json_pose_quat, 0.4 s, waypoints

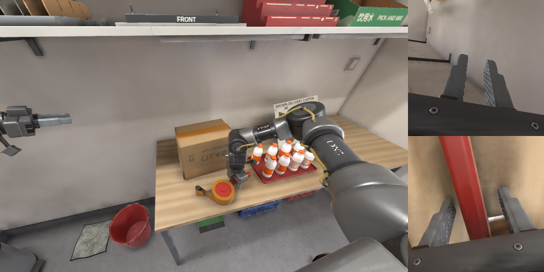R 501 -316 15, 2 -14 -99, -99 -16 0, 55. L 673 305 409, 42 -87 -27, 90 43 0, 22. Base. Head -17 38. Camera 133 -25 659, 76 -23 -61, -30 -96 0
{"right": {"position": [0.501, -0.316, 0.015], "rotation": [0.047, 0.759, -0.648, 0.054], "gripper": 0.055}, "left": {"position": [0.673, 0.305, 0.409], "rotation": [0.510, 0.424, 0.676, -0.321], "gripper": 0.022}, "base": [0.000, 0.000, 0.000], "head": [-0.300, 0.659]}

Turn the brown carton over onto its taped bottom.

{"right": {"position": [0.500, -0.314, 0.095], "gripper": 0.061}}
